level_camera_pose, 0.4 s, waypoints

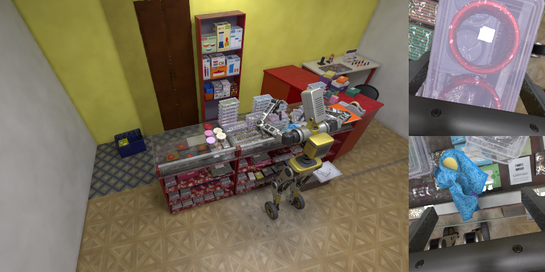R 983 1306 1633, -11 94 32, 95 1 32, 110. L 702 1270 1645, 32 94 11, 35 0 -94, 105. Base. Camera 2359, -3 68 73, 100 5 0
R746827658489594532595501532110 L676817661532594511535500406105 B500500500

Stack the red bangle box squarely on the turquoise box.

R746827658489594533595500532110 L691818672532594512535500406099
